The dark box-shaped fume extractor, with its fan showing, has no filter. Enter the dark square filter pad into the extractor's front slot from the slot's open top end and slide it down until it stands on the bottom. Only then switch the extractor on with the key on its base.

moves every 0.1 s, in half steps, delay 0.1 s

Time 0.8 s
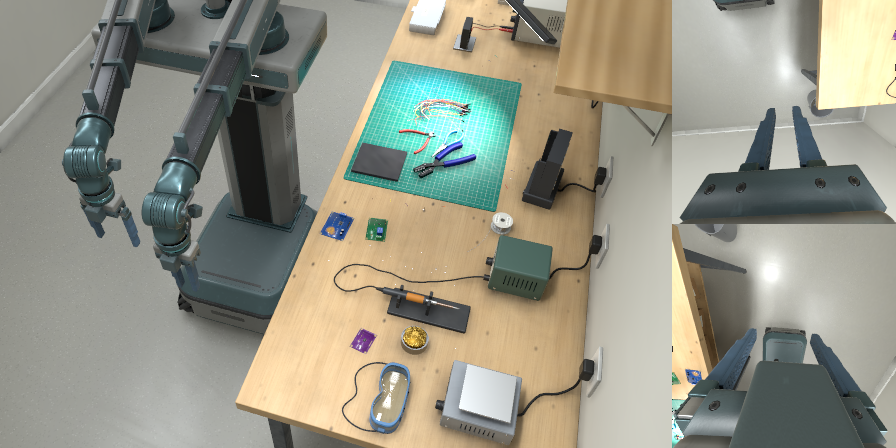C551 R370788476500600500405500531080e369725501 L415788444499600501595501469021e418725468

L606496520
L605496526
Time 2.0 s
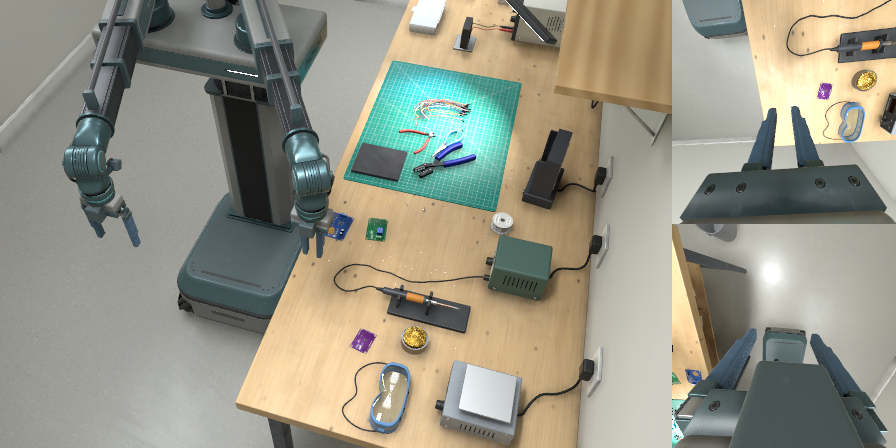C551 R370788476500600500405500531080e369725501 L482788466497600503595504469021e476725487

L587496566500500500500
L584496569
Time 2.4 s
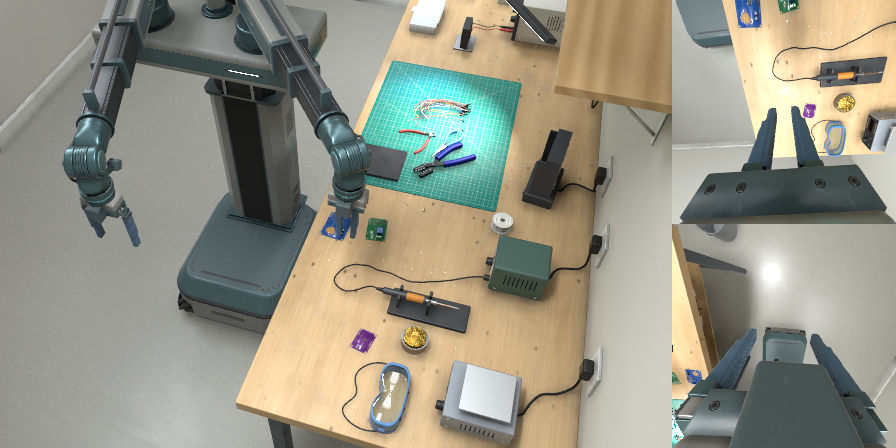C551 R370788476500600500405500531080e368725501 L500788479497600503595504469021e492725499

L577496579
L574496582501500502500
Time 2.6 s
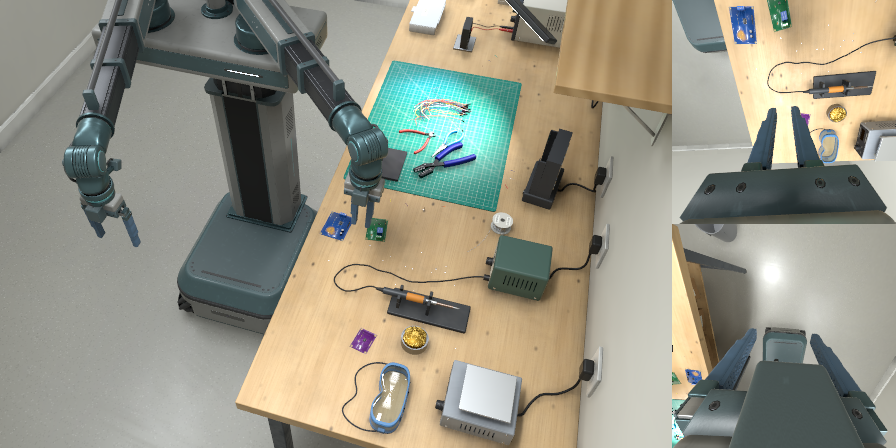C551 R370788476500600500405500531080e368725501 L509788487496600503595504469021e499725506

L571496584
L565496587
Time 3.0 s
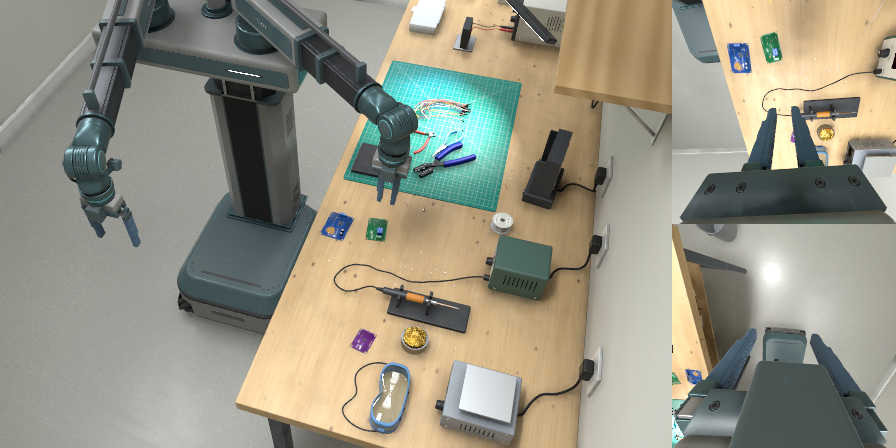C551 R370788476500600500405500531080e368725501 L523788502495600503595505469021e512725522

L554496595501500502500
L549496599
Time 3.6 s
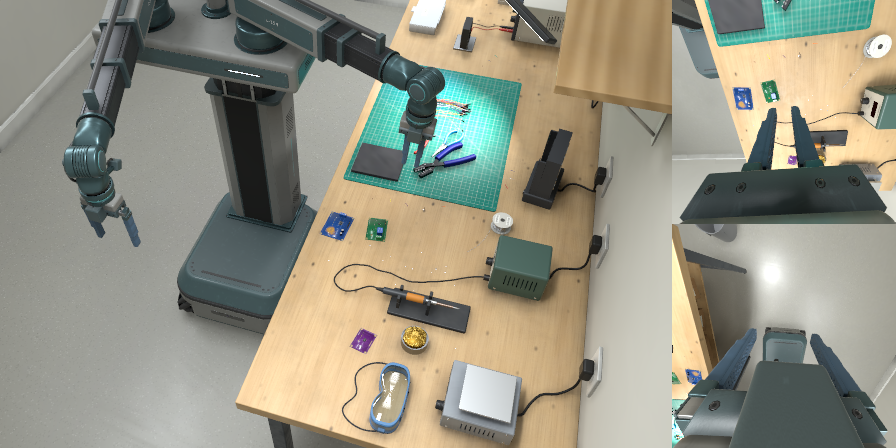C551 R370788476500600500405500531080e368725501 L541788535494600503595507469021e525725548

L525496608
L521496609501500502500
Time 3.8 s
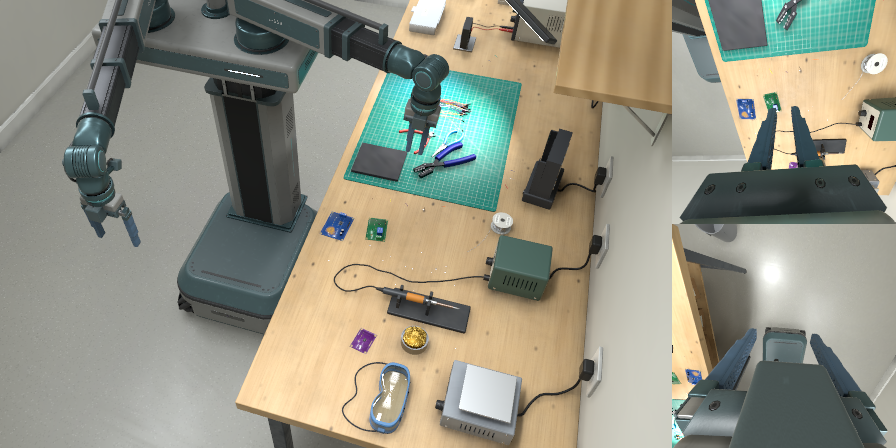C551 R370788476500600500405500531080e368725501 L544788546494600503595507469021e527725558

L517496610
L511496609
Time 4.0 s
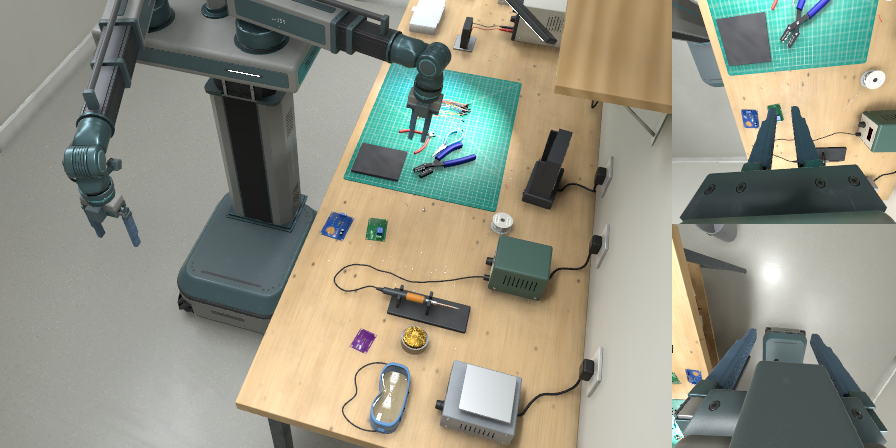C551 R370788476500600500405500531080e368725501 L546788558493600503595508469021e529725567

L504496610500500500500
L498496609
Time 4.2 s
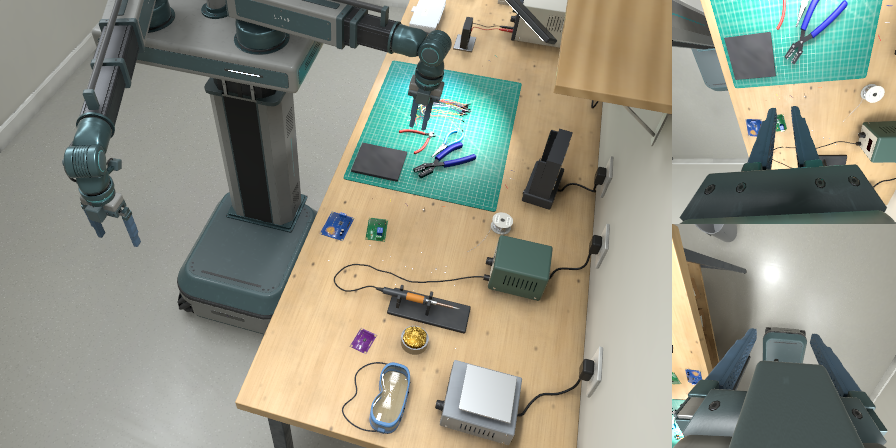C551 R370788476500600500405500531080e368725501 L548788570493600503595508469021e530725577

L495496599501500502500
L491496582
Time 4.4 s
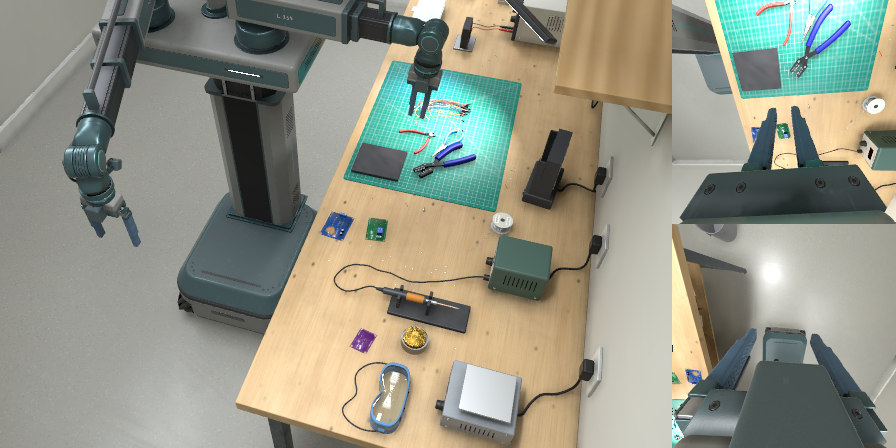C551 R370788476500600500405500531080e368725501 L548788581492600502595508469021e529725587

L491498556
L494498531
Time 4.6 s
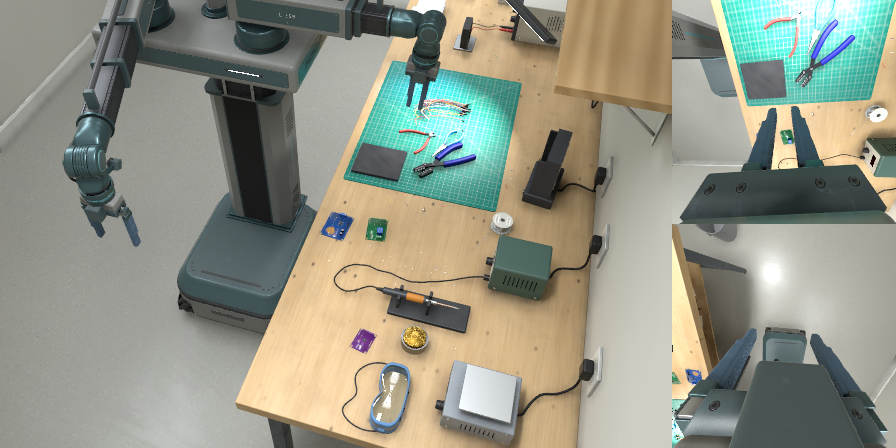C551 R370788476500600500405500531080e368725501 L547788589492600502595509469021e529725594

L497498513
hold
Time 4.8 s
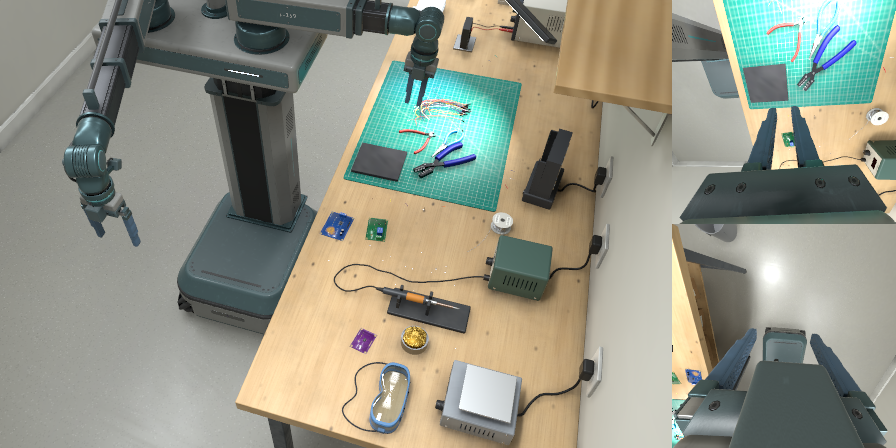C551 R370788476500600500405500531080e368725501 L547788591492600503595509469021e528725596

hold
L490498500
L480498501
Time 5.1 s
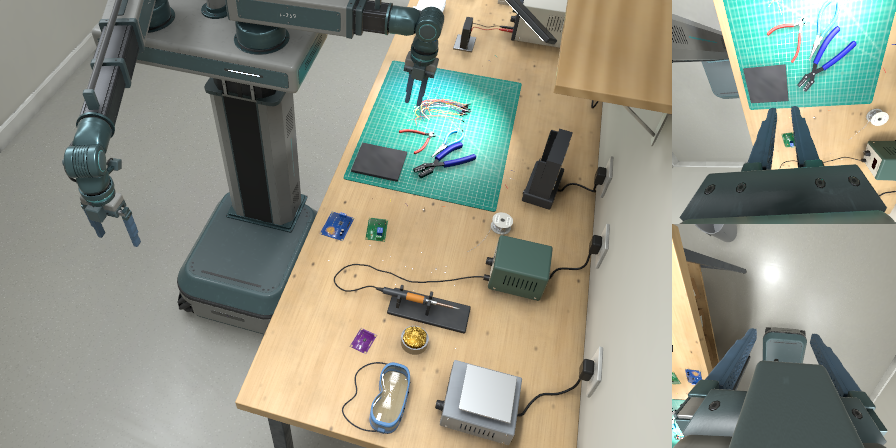C551 R370788476500600500405500531080e369725501 L547788591492600503595509469021e528725597

L476498502
L478498502
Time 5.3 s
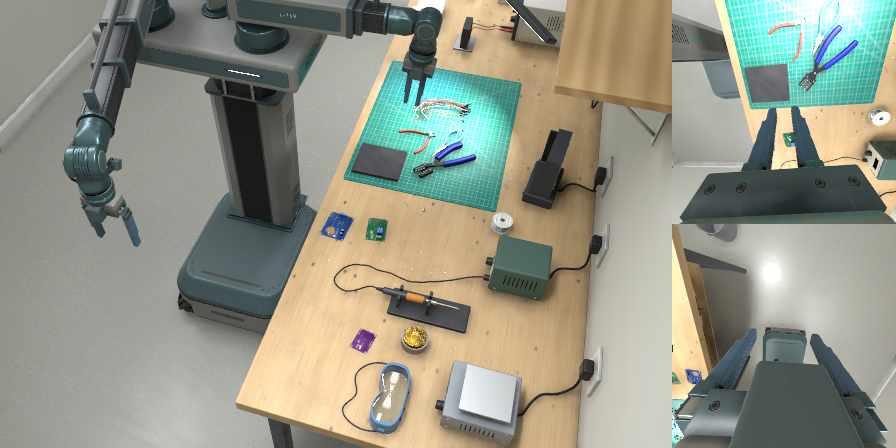C551 R370788476500600500405500531080e369725501 L545788591492600503595509469021e526725597

L487498500
hold
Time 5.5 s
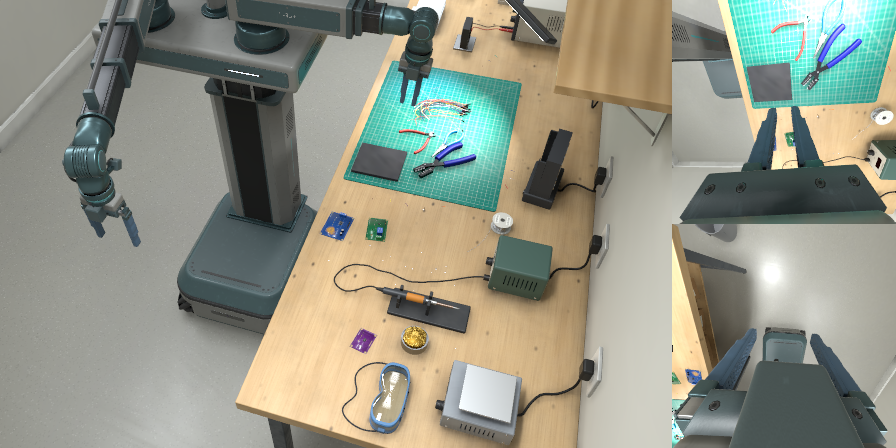C551 R370788476500600500405500531080e369725501 L543788591492600503595509469021e524725597

hold
hold
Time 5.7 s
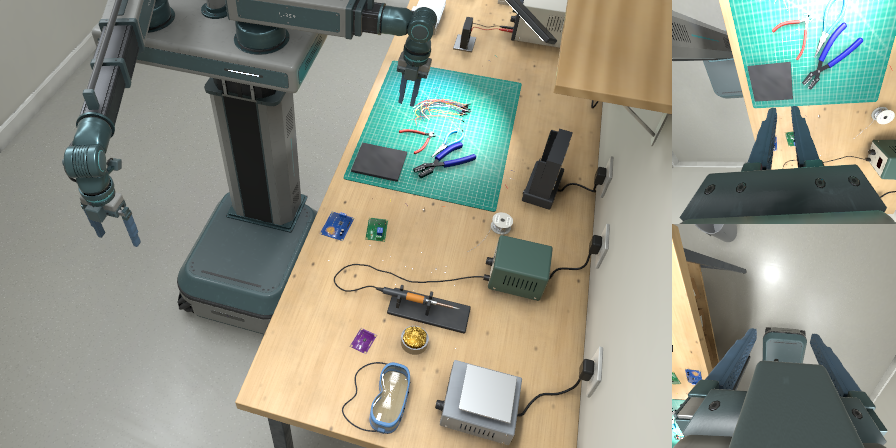C551 R370788476500600500405500531080e369725501 L542788591492600503595509469021e523725597

R498500501 L498500504
R498506501e500510500 L497506503e500510503
R498518501e500520500 L498518501e498520501
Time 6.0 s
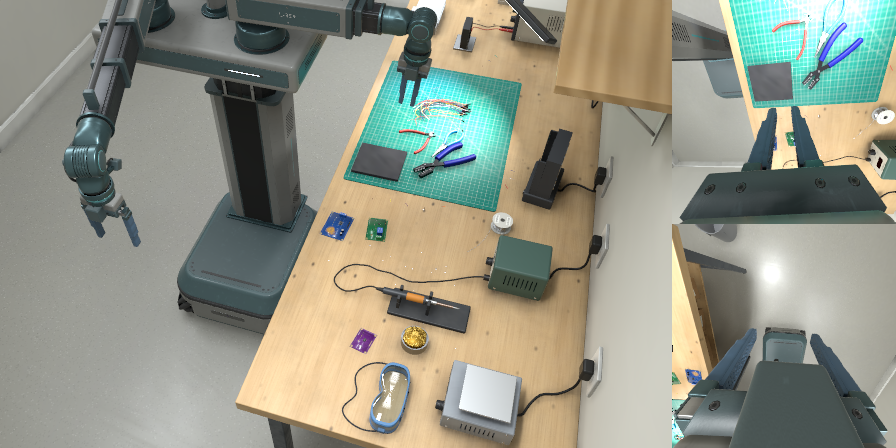C551 R370788476500600500405500531080e369725501 L542788591492600503595509469021e523725597

R498528501e500530500 L498528501e500530500
R498538501e500538500 L498538501e498538501
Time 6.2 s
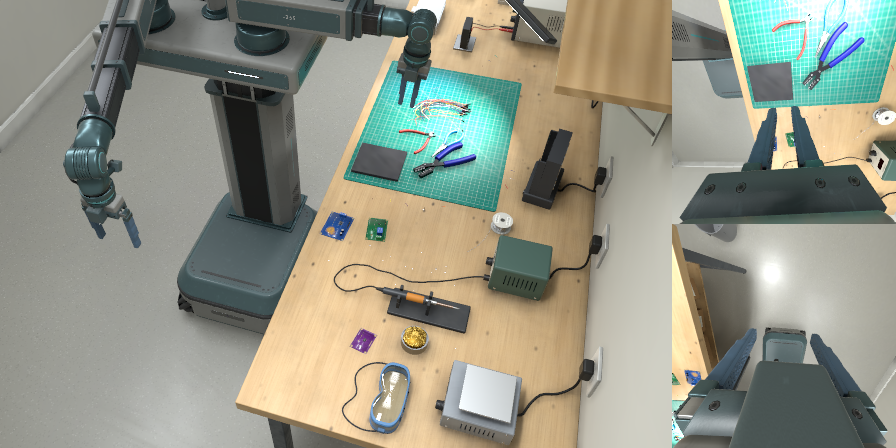C551 R370790476500600500405500531080e369727501 L542790591492600503595509469021e523727597

R498546501e500542500 L498546501e498542501
R500554503e501546502 L498554501e497546503
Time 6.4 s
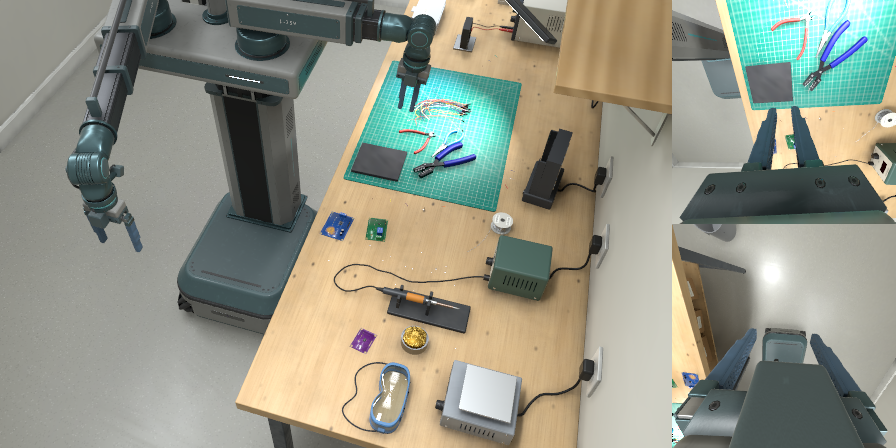C551 R370793476500600500405500531080e368731501 L542793591492600503595509469021e523731597

R500558503e501544502 L498556501e497544503
R498554501e500544500 L500554503e498544501
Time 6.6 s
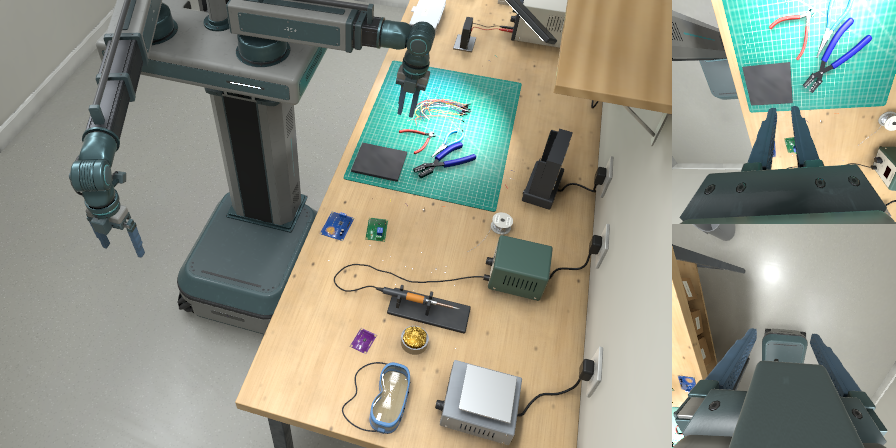C551 R370799476500600500405500531080e369736501 L542799591492600503595509469021e523736597

R498558501e500544500 L500556503e498544501
R497556503e498544501 L498556501e498544501
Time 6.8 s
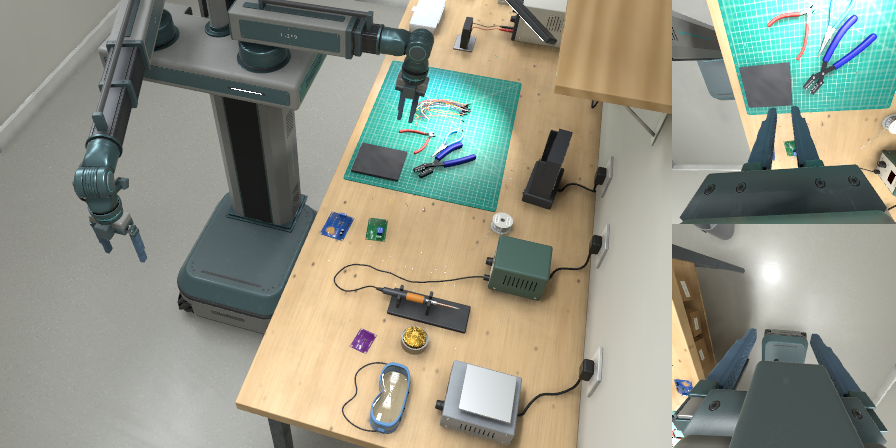C551 R371804476500600500405500531080e369741501 L542804591492600503595508469021e523741597

R497554503e498544501 L497554503e498544501
R498554501e500544500 L497554503e498544501
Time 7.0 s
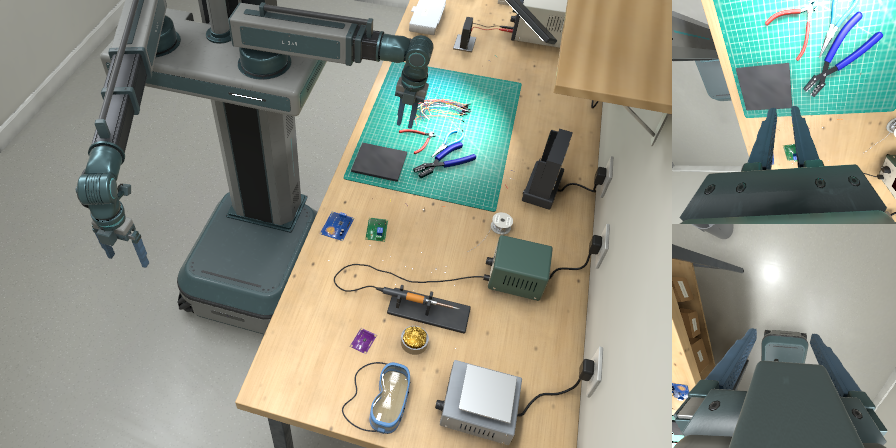C551 R370809476500600500405500531080e369746501 L542809591492600503595508469021e523746597

R498554501e500544500 L498554501e498544501
R498558501e500544500 L498556501e500544500
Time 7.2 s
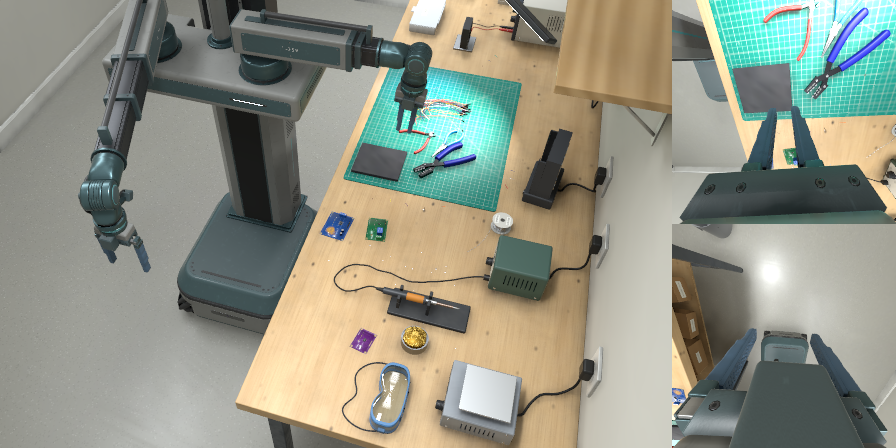C551 R370814476500600500405500531080e368751501 L542814591492600503595508469021e523751597

R498556501e500544500 L498554501e498544501
R500554503e500544500 L498554501e500544500
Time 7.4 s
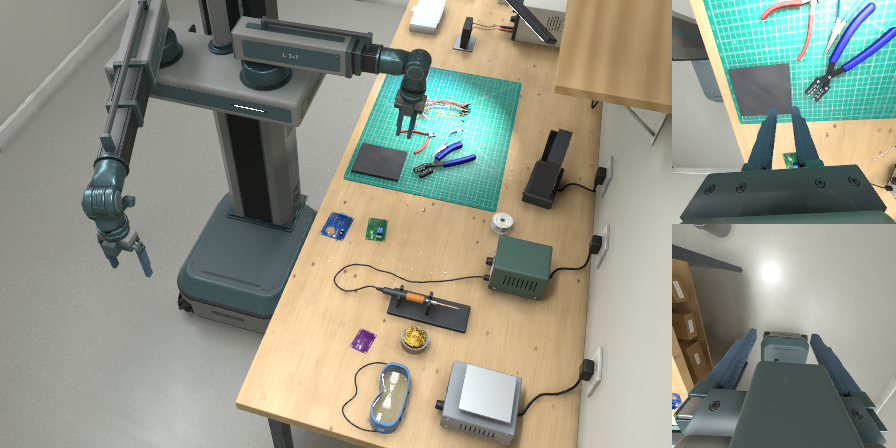C551 R370819476500600500405500531080e368756501 L542819591492600503595508469021e523756597

R500554503e501544502 L498554501e500544500
R498554501e500544500 L498554501e500544503
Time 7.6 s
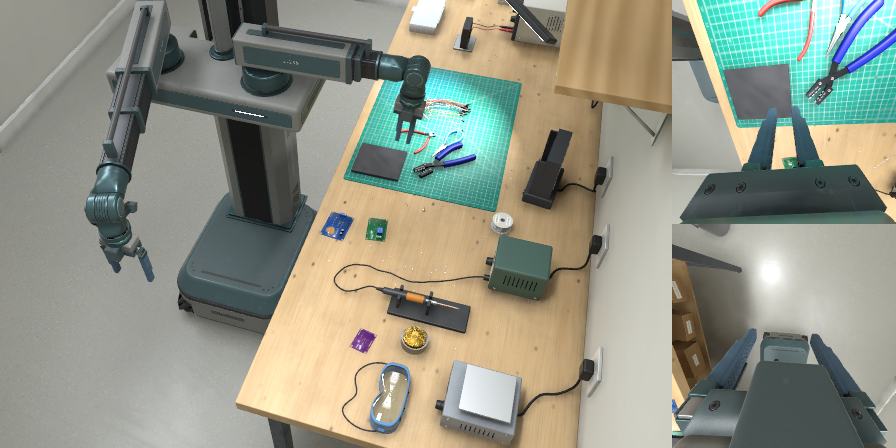C551 R370824476500600500405500531080e368761501 L542824591492600503595508469021e523761597

R498556501e500544500 L500556503e500544503
R498556501e500544500 L500554503e500544503
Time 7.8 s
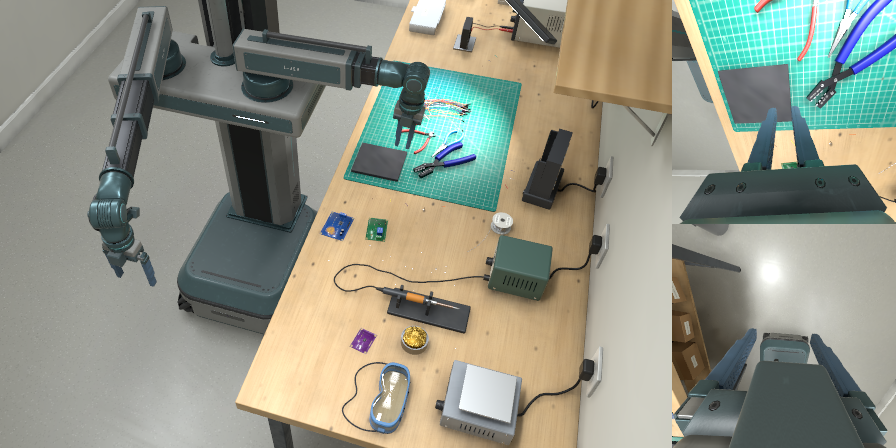C551 R370829476500600500405500531080e369766501 L542829591492600503595508469021e523766597

R498556501e500544500 L498554501e498544501
R498554501e500544500 L498552501e500544500
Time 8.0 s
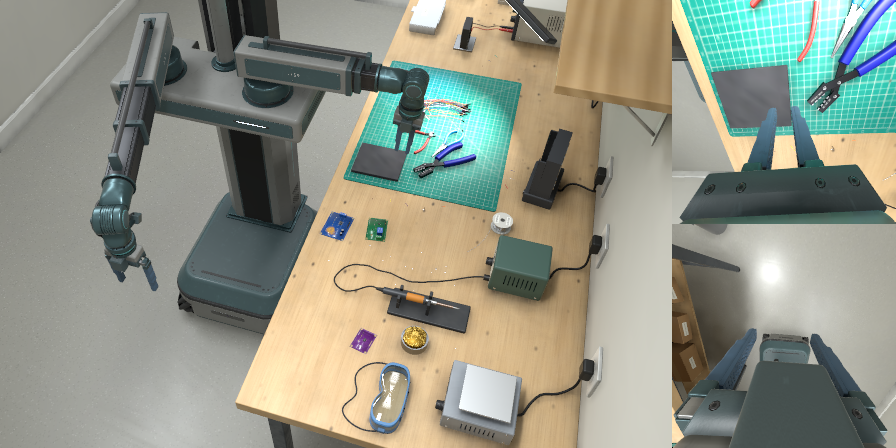C551 R370834476500600500405500531080e369771501 L542834591492600503595508469021e523771597

R498546501e500544500 L498546501e500544500
R498534501e500536500 L498534501e501536502
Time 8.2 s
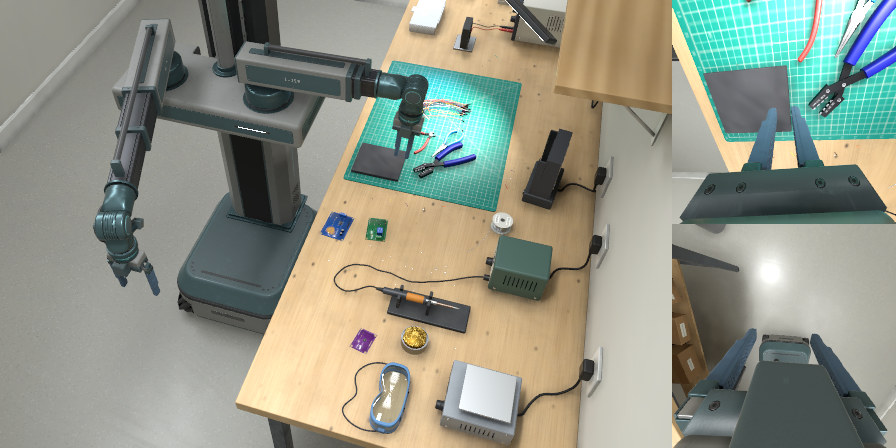C551 R370839476500600500405500531080e369776501 L542839591492600503595508469021e523776597

R498518501e500520500 L498518501e500520500
hold
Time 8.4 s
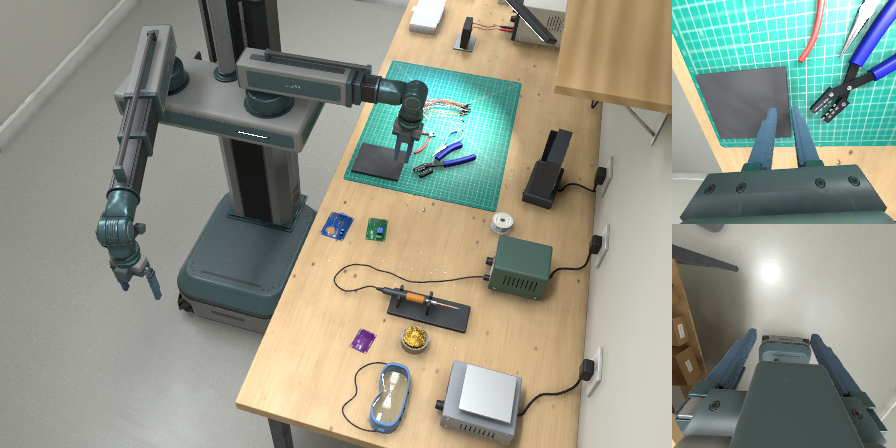C551 R370844476500600500405500531080e369781501 L542843591492600503595509469021e523781597

hold
hold
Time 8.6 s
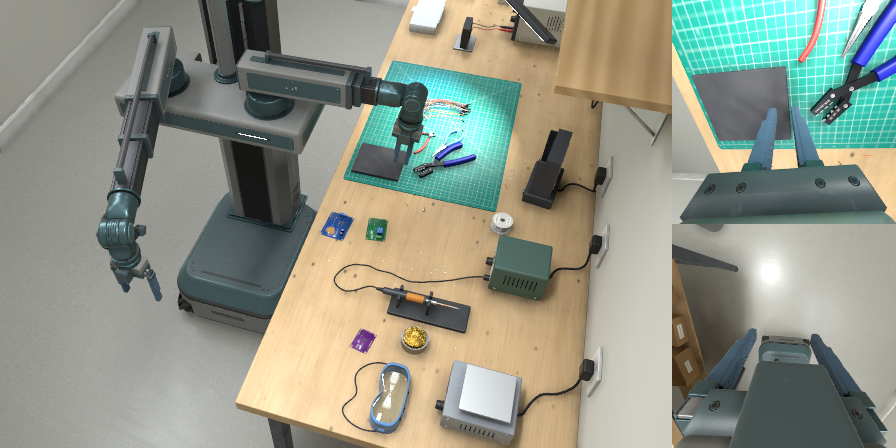C551 R370844476500600500405500531080e368781501 L542844591492600503595509469021e523781597

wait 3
R500500503 L498500501
R500502503 L498502501
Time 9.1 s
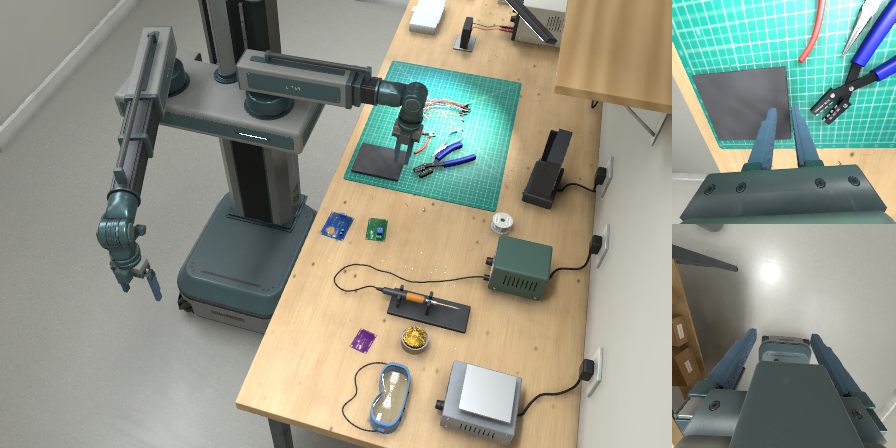C551 R370844476500600500405500531080e368781501 L542844591492600503595509469021e523781597

R498504501 L498504501
R498504501 L498504501
